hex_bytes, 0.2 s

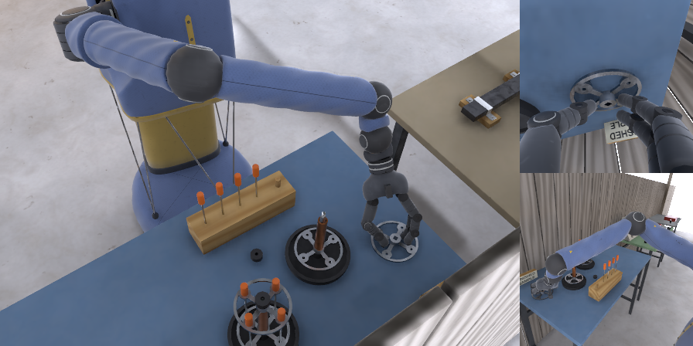R 326 1188 677, 22 75 -62, 97 -18 13, 34, tips 0 -28 176, 15 29 178, -15 29 178. Base. Camera 1214, -1 80 60, 100 1 0

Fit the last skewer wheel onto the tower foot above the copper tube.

805801809800800800D2580083E7FB8007BF8018007CB801800800800
